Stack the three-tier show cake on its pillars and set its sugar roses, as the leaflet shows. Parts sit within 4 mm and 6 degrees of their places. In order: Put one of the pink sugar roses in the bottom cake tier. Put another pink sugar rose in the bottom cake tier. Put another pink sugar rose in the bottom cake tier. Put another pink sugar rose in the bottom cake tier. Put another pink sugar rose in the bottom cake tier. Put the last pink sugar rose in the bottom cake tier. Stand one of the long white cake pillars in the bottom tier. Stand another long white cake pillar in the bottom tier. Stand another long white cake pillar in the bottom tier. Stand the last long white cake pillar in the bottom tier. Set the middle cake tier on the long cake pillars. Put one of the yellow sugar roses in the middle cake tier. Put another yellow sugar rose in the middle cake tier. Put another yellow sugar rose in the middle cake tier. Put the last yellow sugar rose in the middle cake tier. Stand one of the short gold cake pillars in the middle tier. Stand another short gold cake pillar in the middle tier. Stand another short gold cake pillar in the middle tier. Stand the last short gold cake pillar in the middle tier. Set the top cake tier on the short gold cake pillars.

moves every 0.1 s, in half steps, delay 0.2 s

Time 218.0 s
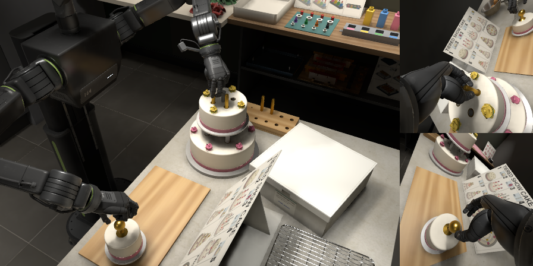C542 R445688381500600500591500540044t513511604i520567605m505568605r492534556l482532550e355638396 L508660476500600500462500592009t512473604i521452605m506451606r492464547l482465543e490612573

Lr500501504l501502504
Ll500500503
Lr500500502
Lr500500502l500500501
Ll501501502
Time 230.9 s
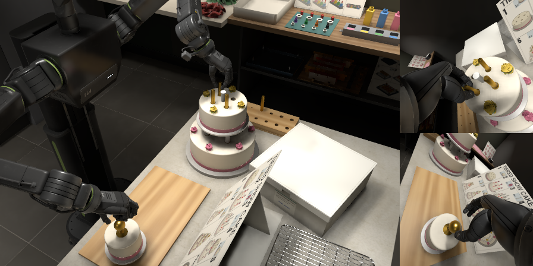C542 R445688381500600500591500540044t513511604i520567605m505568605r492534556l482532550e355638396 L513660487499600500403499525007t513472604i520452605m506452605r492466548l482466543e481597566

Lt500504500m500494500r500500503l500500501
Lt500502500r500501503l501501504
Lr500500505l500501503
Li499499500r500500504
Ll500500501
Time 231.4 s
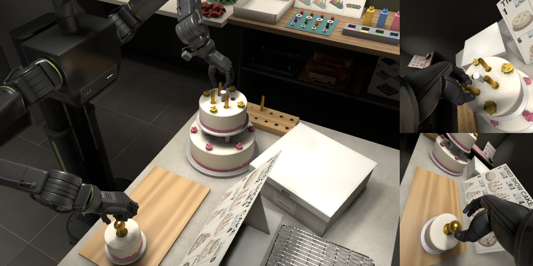C542 R445688381500600500591500540044t513511604i520567605m505568605r492534556l482532550e355638396 L513660487499600500403499525018t512476604i521446605m506445605r492466550l482466545e481597567

Lr500500502l500500501
Lr500500502l500500501
Ll500500501
Ll500500501
Ll501500502
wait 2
L499480504t500504500i500496500m500496500
L501460504
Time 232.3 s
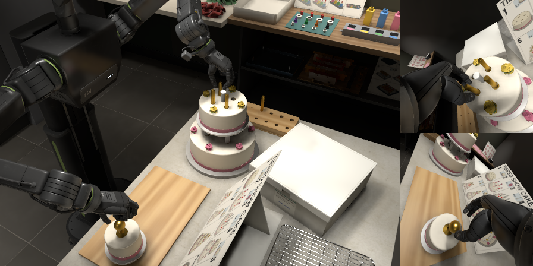C542 R445688381500600500591500540044t513511604i520567605m505568605r492534556l482532550e355638396 L513660487499600500403499525018t512476604i520445605m506445605r492466556l482467549e481597567

L507450512500504498500
L521456524500508498500
L544482546500516500500
L567510569498522500500
L582538583498528500500e532572586
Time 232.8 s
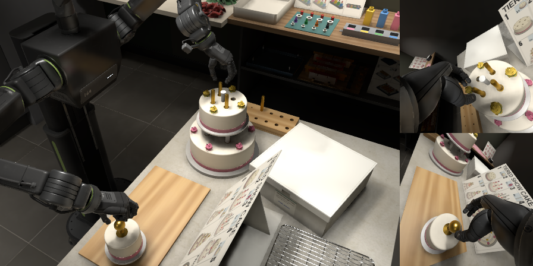C542 R445688381500600500591500540044t513511604i520567605m505568605r492534556l482532550e355638396 L514655487500600501404500526026t512480604i520441605m506441605r492466556l482467550e480596569

L588556591498530500500e535592589
L587568590500530500500e531598582
L585572588500528498500
L584576585500528498500
L582580583500528498500
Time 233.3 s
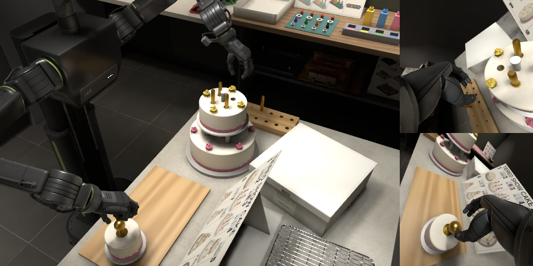C542 R445688382500600500591500541044t513511604i520567605m505568605r492534556l482532550e355638396 L531661503499600500411500545026t512480604i520441605m506441605r492466556l482467550e486611586

L578584582500528500500
L577590579499526498500
L571596572499524498500e509556515
L560598563499520498500e509548504
L541588543500514498500e512540495
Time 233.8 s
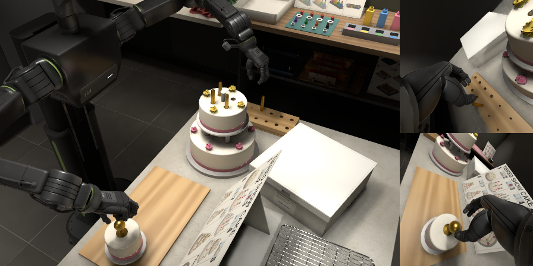C542 R445688381500600500591500540044t513511604i520567605m505568605r492534556l482532550e355638396 L548678520499600500422499562026t512480604i520441605m506441605r492466556l482467550e488626596

L521572524
L506544510
hold
L498504501
hold
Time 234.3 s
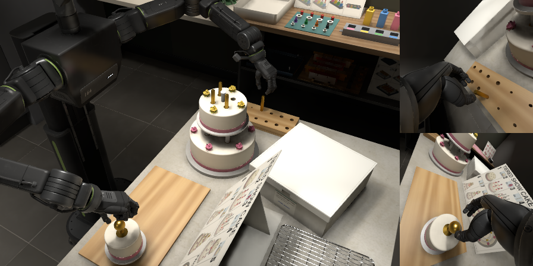C542 R445688382500600500591500540044t513511604i520567605m505568605r492534556l482532550e355638396 L557695528500600500428500570026t512480604i520441605m506441605r492466556l482467550e490634597

hold
hold
hold
L498498500
hold
L498498500
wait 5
L495510503
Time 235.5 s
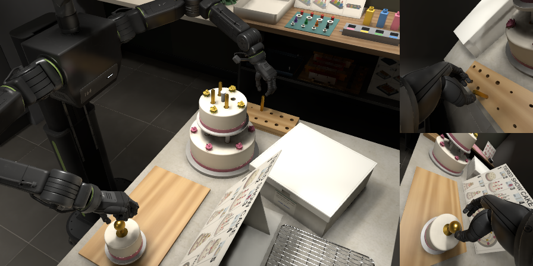C542 R445688382500600500591500540044t513511604i520567605m505568605r492534556l482532550e355638396 L557696528500600500428500570026t512480604i520441605m506441605r492466556l482467550e490635597

L495522503
L495532503
L497536503t500496500i500502500m500503500
L498536501t500494500i500504500m500506500
L498532501t500494500
L498520501t500495500i500504500m500506500
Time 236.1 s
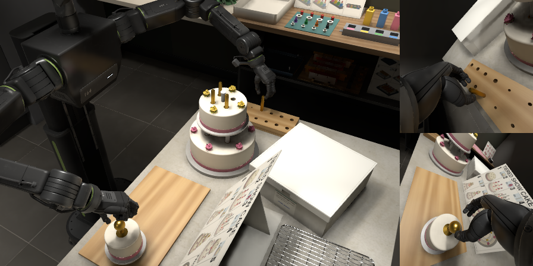C542 R445688382500600500591500540044t513511604i520567605m505568605r492534556l482532550e355638396 L557701528500600500428500570025t512480604i520442605m506442605r492466556l482467550e490636596

Lt500496500i500504500m500506500
L498502501t500496500i500504500m500506500
Lt500496500i500504500m500506500
Lt500499500i500504500m500501499
Lt500500499i500504500
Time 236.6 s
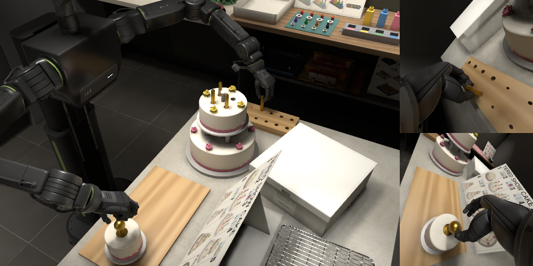C542 R445688382500600500591500540044t513511604i520567605m505568605r492534556l482532550e355638396 L557705528500600500428500570010t513472605i520448605m506451606r492466556l482467550e491638596

Li500504500
Li500505500
Li500505500
Lt500497500i500501500
Lt501492498i499501499m499503499r500500498l500500499
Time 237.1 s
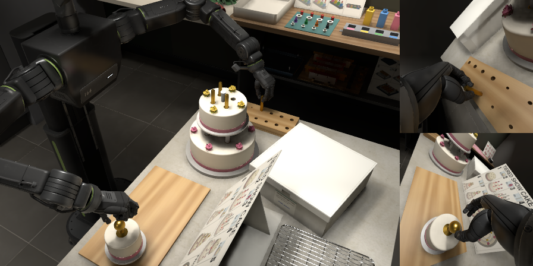C542 R445688382500600500591500540044t513511604i520567605m505568605r492534556l482532550e355638396 L557705528500600500428500570008t513473604i520453606m506451605r492466556l482467550e491638596

Lt501493498m499502499l500500498
Li499503498m500504499r500500497
Lt501494499i499505499m500504499l500500498
Lt501493498i499505498r500500498l500500498
Lr500500498
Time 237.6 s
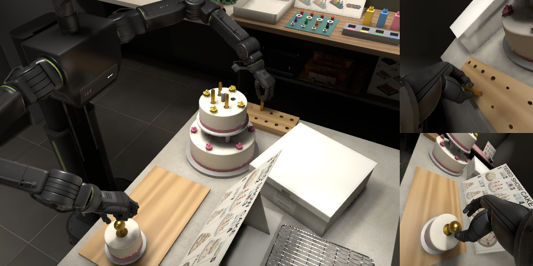C542 R445688382500600500591500540044t513511604i520567605m505568605r492534556l482532550e355638396 L557705528500600500428500570006t513471604i520453606m505452605r492466554l482467548e491638596

Lr500500498l501499498
Lt500492498r500500498
L498496501
L498478501m500504498r500499498l500500498
L498458501
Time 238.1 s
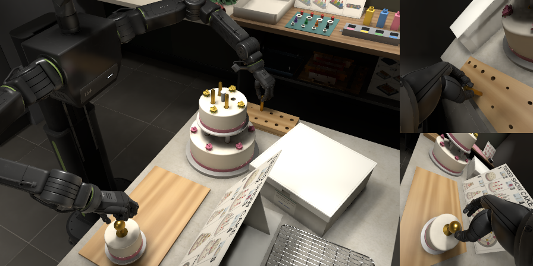C542 R445688382500600500591500540044t513511604i520567605m505568605r492534556l482532550e355638396 L557705528500600500428500570005t513471604i519454605m505453605r492466550l483466545e491638596

L495436497e495476503
L490420489e493468502
L478404472r499499499l500499500e495458495
L466390454e494452490
L456382439e496448483
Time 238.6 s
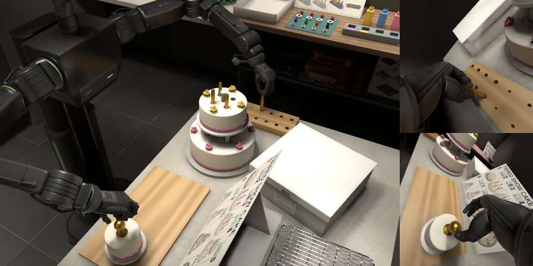C542 R445688382500600500591501540044t513511604i520567605m505568605r492534556l482532550e355638396 L556696528501600500428500570005t513471604i519454605m505453605r492466549l482466543e490635597

L449382431t500491497r500499499e499446473
L446384427t500490497m499505498e498444467
L445388424t500489496i499505498l500500499e498442458
L442390421500502502500m500506497e498442452
L440394419
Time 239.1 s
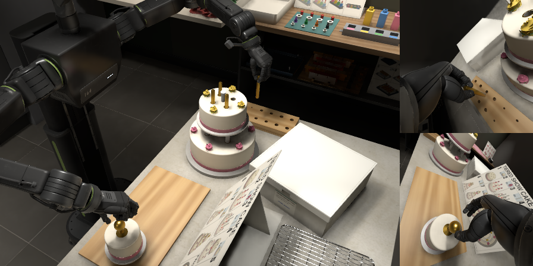C542 R445688382500600500591500540044t513511604i520567605m505568605r492534556l482532550e355638396 L548673516501600500428500570004t513471604i519454605m505452605r491464548l482465543e488624594

L439396416
L437400414
L434406409e489444429
L432418409e488446425
L439446416t500493498i500503499m499505498e489458431
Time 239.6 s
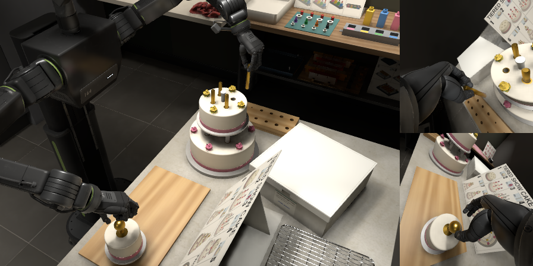C542 R445688381500600500591501540044t513511604i520567605m505568605r492534556l482532550e355638396 L536650498500600500429500570004t512470604i520455605m506452605r492464547l482465542e487612583

L449480431e493474445
L468516457
L482536481
L493534496
L497520503
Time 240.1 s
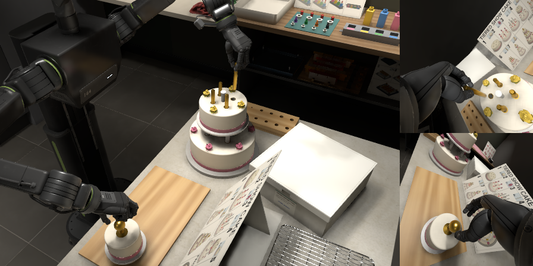C542 R444688381500600500591500540044t513511604i520567605m505568605r492534556l482532550e355638396 L524641481500600500429500570004t512471604i520455605m505452605r492464547l482465542e485604570

hold
hold
hold
hold
hold
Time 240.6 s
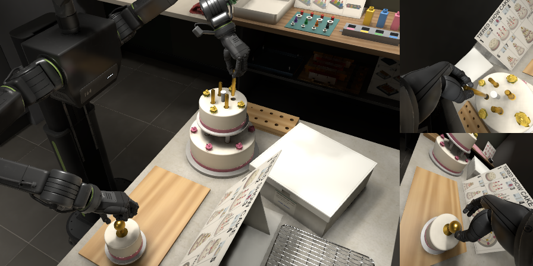C542 R445688381500600500591500541044t513511604i520567605m505568605r492534556l482532550e355638396 L523646480500600500429500570004t512471604i520455605m505452605r492464547l482465542e486605570

hold
L500500506
hold
hold
hold
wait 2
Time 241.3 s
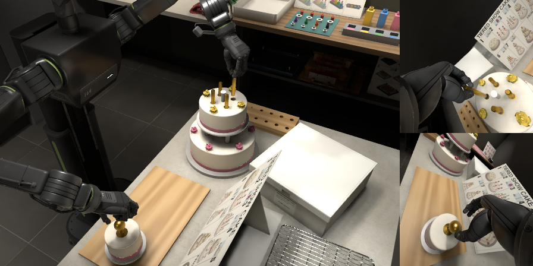C542 R445688381500600500591500540044t513511604i520567605m505568605r492534556l482532550e355638396 L524646481500600500429500570004t512471604i520455605m505452605r492464547l482465542e486605570

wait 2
L499500504
L499504504
L501510502
L501512502
L499512504
L499512504
L499512504
L499512504
